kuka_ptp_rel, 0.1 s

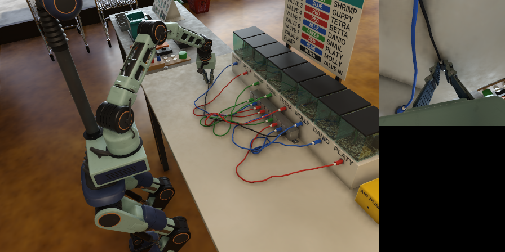R joints -39 49 -7 77 22 39 -42, 565 427 23, 16 30 -94, -88 48 0, 13. Torso joints 272. Base. Camera 61 -988 929, 19 75 -63, 94 -32 -10

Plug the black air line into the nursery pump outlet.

PTP_REL {A1 -0.27, A2 -1.09, A3 -0.10, A4 0.83, A5 -0.20, A6 0.23, A7 0.31}
GRIP(0.0)
